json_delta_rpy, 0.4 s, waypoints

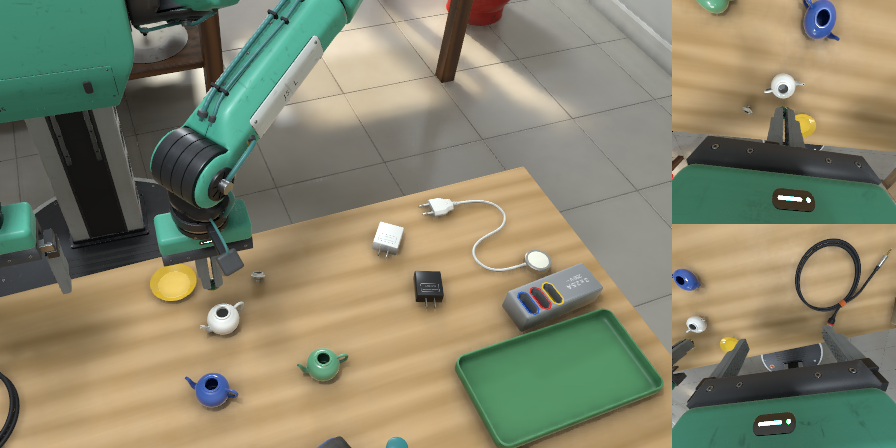R 588 -31 165, 0 0 -100, 0 -100 0, 110. L 571 200 87, 0 0 -100, 0 -100 0, 5. Camera 1091 167 806, -60 24 -76, 30 95 6

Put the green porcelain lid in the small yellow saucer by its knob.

{"right": {"position": {"x": 0.1, "y": -0.4, "z": -0.1}, "rotation": {"roll": 0.0, "pitch": -0.1, "yaw": 0.0}}, "left": {"position": {"x": -57.6, "y": -53.2, "z": -25.4}, "rotation": {"roll": -0.2, "pitch": -0.2, "yaw": 0.0}, "grip": 0.05}}
